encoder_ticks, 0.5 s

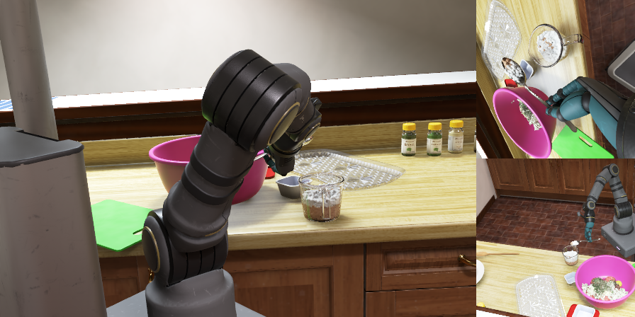R joints -75 -40 -62 135 8 30 104, 411 152 165, 34 94 -3, 22 -11 -97, 0, tips 13 33 104, 22 42 106, 6 42 105. Torso joints 523. Camera -325 -519 414, 67 70 -25, 71 -70 -6
1195,1591,1343,3579,2144,2385,3235,0,13,33,104,22,42,106,6,42,105,523

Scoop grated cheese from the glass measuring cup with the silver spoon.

1118,1720,1459,3532,2240,2330,3345,0,16,56,93,17,32,101,4,30,97,523
